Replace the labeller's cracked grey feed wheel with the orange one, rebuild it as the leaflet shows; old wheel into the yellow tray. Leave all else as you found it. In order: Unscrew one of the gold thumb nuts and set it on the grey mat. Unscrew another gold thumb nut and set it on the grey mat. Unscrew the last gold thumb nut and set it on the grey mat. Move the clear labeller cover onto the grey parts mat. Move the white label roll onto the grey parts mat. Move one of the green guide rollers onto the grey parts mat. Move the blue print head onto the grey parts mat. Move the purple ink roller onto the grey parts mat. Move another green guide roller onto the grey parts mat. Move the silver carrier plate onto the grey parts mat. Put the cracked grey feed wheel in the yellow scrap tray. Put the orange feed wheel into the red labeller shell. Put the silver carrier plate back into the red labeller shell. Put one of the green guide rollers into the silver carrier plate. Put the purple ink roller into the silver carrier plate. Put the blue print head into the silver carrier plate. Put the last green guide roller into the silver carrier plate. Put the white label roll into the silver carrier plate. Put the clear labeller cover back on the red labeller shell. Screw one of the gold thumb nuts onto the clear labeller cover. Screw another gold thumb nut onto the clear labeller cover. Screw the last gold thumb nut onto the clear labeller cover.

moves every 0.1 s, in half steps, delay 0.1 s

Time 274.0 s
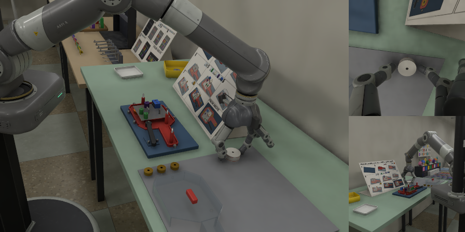C531 R558640442500600500588500547055t500460676i530624657m500538678r470625657e467532452

hold
R500500500t500504500m500496500
hold
Rt500504500m500496500
Rt500504500m500496500
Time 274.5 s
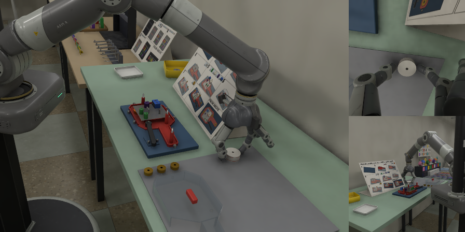C531 R558640442500600500588500547050t500462676i530624657m500535678r470625657e467532452

Rt500504500m500496500
Rt500501500m500500501
Rt500503499i500499501m500496499r500499501
Rt500506499i500495505m500490498r500493506
Rt500509498i500493506m500485496
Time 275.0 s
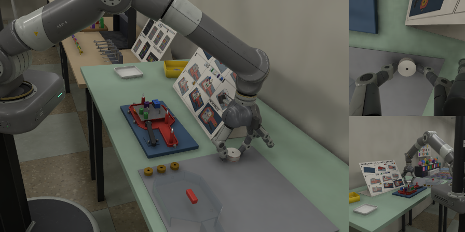C531 R558640442500600500588500547044t500466675i530624657m500532678r470624657e467532452

Rt500509498i500493506r500492506
R500488500t500510498i500492506m500486497r500492506
R500466500i500492506r500492506
R500442500i500492506r500492505
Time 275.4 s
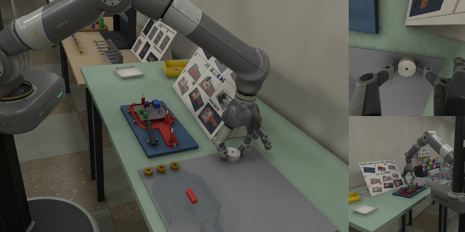C531 R558638442500600500588500547041t500467675i530616664m500531678r470615665e466530452

R500426500i500492505m500486496r500492505
R490424495i500492505m500485496r500492505
R472438487i500493504r500492505
R450460478i500492504r500492505
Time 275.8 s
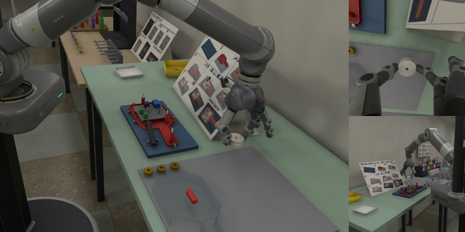C531 R556622442501600500588499547041t500467675i530606671m500531678r470605671e460523452

R429482468
R409496467i500494503r500496502
R393498472i500494502
R392498499
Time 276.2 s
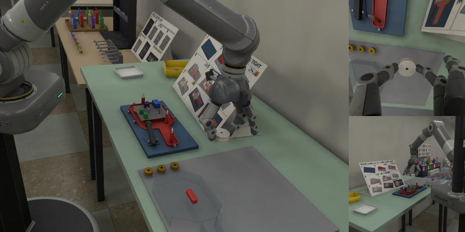C531 R539619435501600500588499547041t500467675i530599675m500531678r470598675e446509450

R401498539
R416500576i500499501r500498500
R434500600
R445500610499494503500
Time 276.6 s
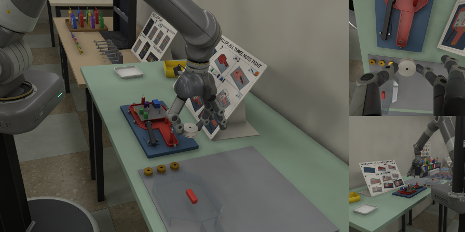C531 R518619446501600500588499547041t500467675i530595676m500531678r470596676e431499456

R449500615499484503500
R449500615499466503500
R449500615501442502500
R454504602501436502500
